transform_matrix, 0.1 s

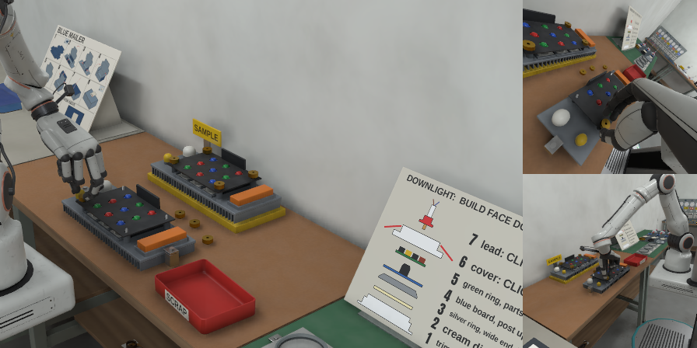R 428 252 88, 0 0 -100, 20 -98 1, 28, tips 21 42 176, 33 91 178, 9 91 178, -14 58 92, -30 56 84. Base. Camera -459 -1275 909, 64 65 -41, 72 -69 1
matrix: 0.980 0.201 0.005 0.428 0.201 -0.980 -0.005 0.252 0.004 0.006 -1.000 0.088; gripper: 0.028; thumb: 0.021 0.042 0.176; index: 0.033 0.091 0.178; middle: 0.009 0.091 0.178; ring: -0.014 0.058 0.092; little: -0.030 0.056 0.084
base: 0.000 0.000 0.000

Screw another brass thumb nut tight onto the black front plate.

matrix: 0.982 0.188 0.004 0.439 0.188 -0.982 -0.006 0.231 0.003 0.007 -1.000 0.109; gripper: 0.031; thumb: 0.022 0.040 0.176; index: 0.033 0.093 0.178; middle: 0.009 0.093 0.178; ring: -0.014 0.057 0.093; little: -0.030 0.056 0.085
